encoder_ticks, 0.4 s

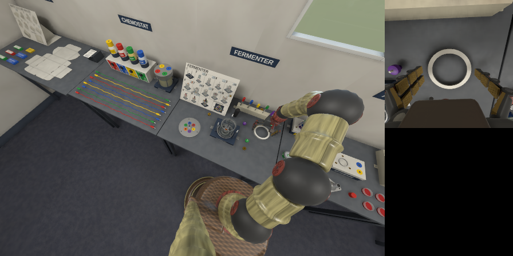R joints 11 37 30 82 0 32 -9, 630 -112 800, -1 0 -100, -3 -100 0, 132. Torso joints 252. Base. Camera 37 215 1722, 40 18 -90, 40 -92 0
2170,2466,2390,2979,2053,2408,1944,132,252,0,0,2048

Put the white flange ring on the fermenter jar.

2171,2476,2394,2973,2053,2398,1943,132,252,0,0,2048
